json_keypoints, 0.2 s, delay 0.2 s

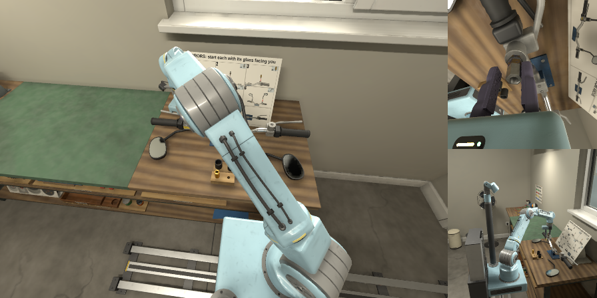R 533 408 152, 0 0 -100, 99 -16 0, 30. Base. Camera 12 193 647, 58 7 -81, 12 -99 0
{"arm": {"points": [532.8, 407.9, 271.5, 508.4, 412.1, 151.5, 557.5, 404.1, 151.6]}, "base": [0.0, 0.0, 0.000]}

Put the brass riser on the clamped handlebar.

{"arm": {"points": [536.0, 407.8, 284.4, 511.5, 412.1, 164.4, 560.6, 404.1, 164.4]}, "base": [0.0, 0.1, 0.000]}
